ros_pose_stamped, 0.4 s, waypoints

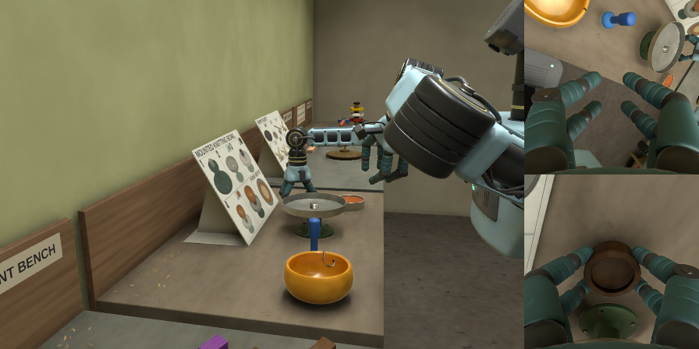R 558 -472 38, 0 1 -100, -87 -49 0, 37, tips 20 -26 130, 19 28 131, -19 28 131, -19 -27 131. L 323 -13 262, 27 -46 -85, 42 -74 53, 22, tips 18 19 131, 19 -19 132, -19 -19 131, -19 19 131. Camera 353 933 482, 22 -95 -23, -98 -22 -2
right_pose: {position: {x: 0.5581, y: -0.4715, z: 0.0383}, orientation: {x: -0.863, y: 0.506, z: 0.002, w: 0.002}}
right_gripper: {position: 0.0374}
right_thumb: {thumb_x: 0.0195, thumb_y: -0.0258, thumb_z: 0.1298}
right_index: {index_x: 0.0186, index_y: 0.0278, index_z: 0.1308}
right_middle: {middle_x: -0.0186, middle_y: 0.0285, middle_z: 0.1309}
right_ring: {ring_x: -0.0186, ring_y: -0.0271, ring_z: 0.1306}
left_pose: {position: {x: 0.3233, y: -0.0129, z: 0.2625}, orientation: {x: 0.929, y: 0.246, z: 0.075, w: 0.265}}
left_gripper: {position: 0.0216}
left_thumb: {thumb_x: 0.0183, thumb_y: 0.0191, thumb_z: 0.1311}
left_index: {index_x: 0.0186, index_y: -0.0187, index_z: 0.1315}
left_middle: {middle_x: -0.0186, middle_y: -0.0189, middle_z: 0.1306}
left_ring: {ring_x: -0.0186, ring_y: 0.0188, ring_z: 0.1312}

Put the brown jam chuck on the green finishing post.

right_pose: {position: {x: 0.5558, y: -0.4665, z: 0.1195}, orientation: {x: -0.938, y: 0.346, z: 0.000, w: 0.001}}
right_gripper: {position: 0.0221}
right_thumb: {thumb_x: 0.0183, thumb_y: 0.0047, thumb_z: 0.1160}
right_index: {index_x: 0.0186, index_y: -0.0202, index_z: 0.1028}
right_middle: {middle_x: -0.0186, middle_y: -0.0191, middle_z: 0.1031}
right_ring: {ring_x: -0.0186, ring_y: 0.0192, ring_z: 0.1031}
left_pose: {position: {x: 0.3229, y: -0.0125, z: 0.2624}, orientation: {x: 0.928, y: 0.249, z: 0.073, w: 0.268}}
left_thumb: {thumb_x: 0.0183, thumb_y: 0.0196, thumb_z: 0.1314}
left_index: {index_x: 0.0186, index_y: -0.0186, index_z: 0.1316}
left_middle: {middle_x: -0.0186, middle_y: -0.0192, middle_z: 0.1307}
left_ring: {ring_x: -0.0186, ring_y: 0.0195, ring_z: 0.1313}
